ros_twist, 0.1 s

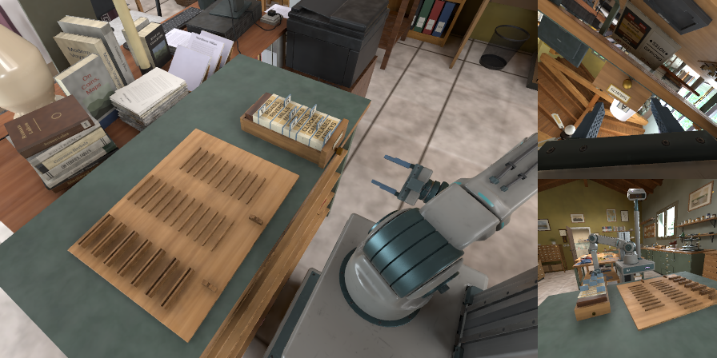R 148 -355 15, 100 -5 0, 4 75 -66, 70. Base. Camera 156 260 697, 32 -50 -81, -86 -52 -2

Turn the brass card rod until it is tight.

twist: {linear: {x: 0.000, y: 0.000, z: 0.000}, angular: {x: 0.00, y: 0.00, z: 0.00}}
gripper: {position: 0.070}
cmd_vel: {linear: {x: 0.000, y: 0.000}, angular: {z: 0.00}}
